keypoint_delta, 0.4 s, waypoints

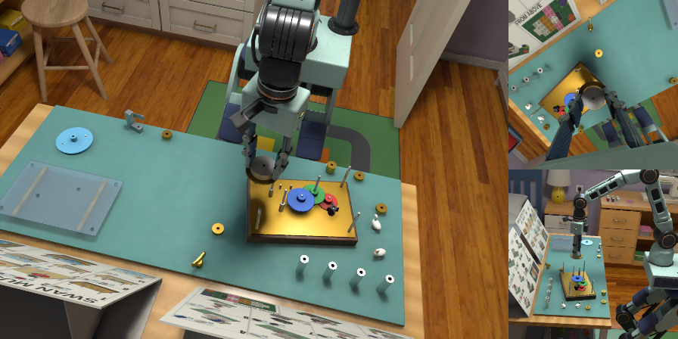R 72 595 482, 0 100 0, -89 0 46, 45. Base. Camera 772, 7 79 61, 100 -9 0

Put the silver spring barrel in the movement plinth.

R550512480491500503509500497 B500501500
